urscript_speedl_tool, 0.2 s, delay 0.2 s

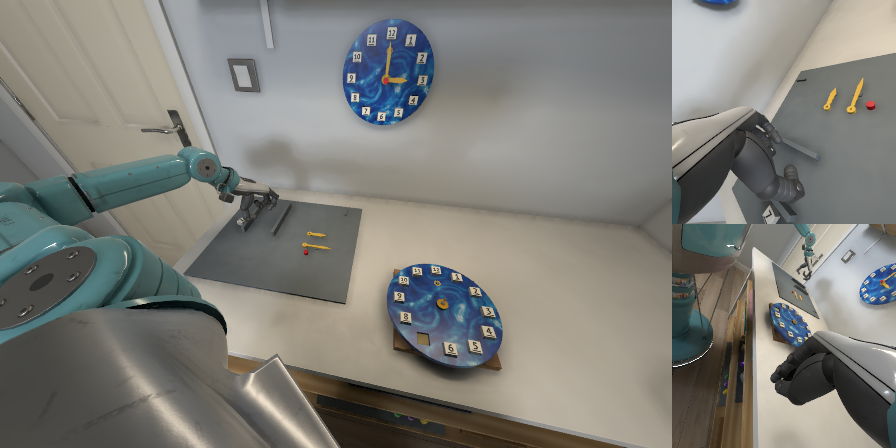R 474 359 2, 0 100 0, -68 0 73, 0, tips 11 43 121, 22 48 125, 3 51 126. L -217 417 521, 1 100 -1, -64 -1 -76, 23, tips 16 -20 107, 17 -73 107, 7 -43 74. Base. Head 47 41. Camera 501, 0 66 76, 100 0 0

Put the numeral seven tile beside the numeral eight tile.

speedl(in_tool([0.000, 0.000, 0.000, 0.00, 0.00, 0.00]), a=5) # right
rq_move(255) # right
set_thumb([0.000, 0.000, 0.000]) # right
set_index([0.000, 0.000, 0.000]) # right
set_middle([0.000, 0.000, 0.000]) # right
speedl(in_tool([-0.191, 0.011, 0.115, 0.02, -0.02, -0.53]), a=5) # left
rq_move(193) # left
set_thumb([0.000, 0.000, 0.000]) # left
set_index([0.000, 0.000, 0.000]) # left
set_middle([0.000, 0.000, 0.000]) # left
set_base([0.000, 0.000, 0.00])
set_head([0.00, 0.00])
